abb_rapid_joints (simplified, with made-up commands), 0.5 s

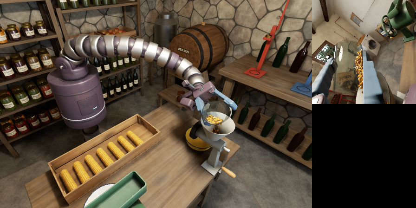R joints -32 29 -6 7 -86 28 -23, 821 215 355, 74 -67 -10, -54 -50 -68, 98. Torso joints 310. Camera 1051 -277 820, -58 54 -60, 68 74 1
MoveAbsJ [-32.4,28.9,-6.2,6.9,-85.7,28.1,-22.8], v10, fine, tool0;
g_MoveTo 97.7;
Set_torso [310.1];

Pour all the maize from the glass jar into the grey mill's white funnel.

MoveAbsJ [-32.4,30.5,-6.6,5.8,-92.5,29.6,-27.1], v30, fine, tool0;
g_MoveTo 88.1;
